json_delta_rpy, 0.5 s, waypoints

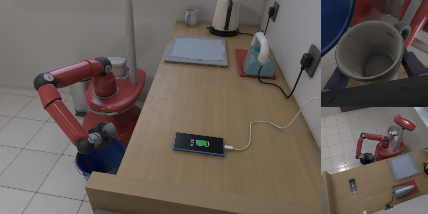R 384 120 403, -88 3 -48, -41 -55 72, 78. Camera 1213 559 1268, -78 -14 -61, -18 98 0

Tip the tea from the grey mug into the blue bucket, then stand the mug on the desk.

{"arm": {"position": {"x": -8.0, "y": -8.5, "z": 24.6}, "rotation": {"roll": -13.8, "pitch": -12.4, "yaw": 14.2}, "grip": 0.62}}
